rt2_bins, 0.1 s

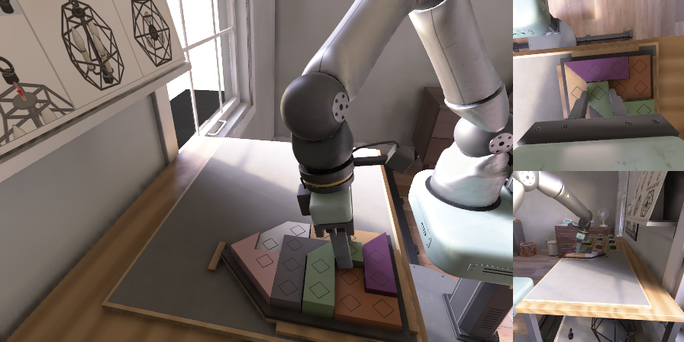R 348 382 54, -27 0 -96, 0 100 0, 38. Base. Camera 394 724 392, 21 -83 -53, -97 -23 -2

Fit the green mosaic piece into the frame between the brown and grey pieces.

0 128 129 127 128 128 128 131 128 128 128
